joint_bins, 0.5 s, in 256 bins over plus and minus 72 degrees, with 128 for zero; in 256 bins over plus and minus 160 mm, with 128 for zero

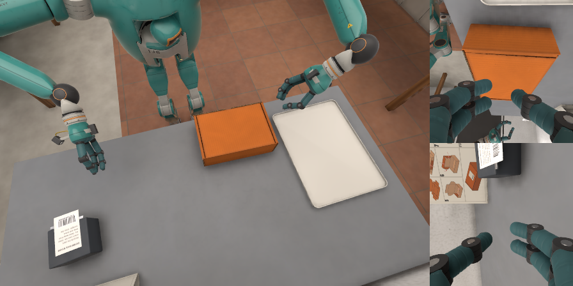R joints 96 91 -93 124 -164 45 95, 594 -299 140, 85 7 -53, -52 -5 -85, 20, tips 0 -19 145, 12 18 147, -12 18 147. L joints 109 83 -99 66 -30 82 -7, 547 351 188, -4 -64 -77, 100 -6 -1, 22, tips 0 20 146, 12 -19 147, -12 -19 147. Torso joints 422. Base. Camera 873 24 753, -39 10 -92, 27 96 -1

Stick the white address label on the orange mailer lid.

126 142 129 121 134 108 118 40 128 128 128 128 128 128 128 128 128 128 128 128 128 128 128 128 44 128 128 128 128 128 128 128 128 128 128 128 128 128
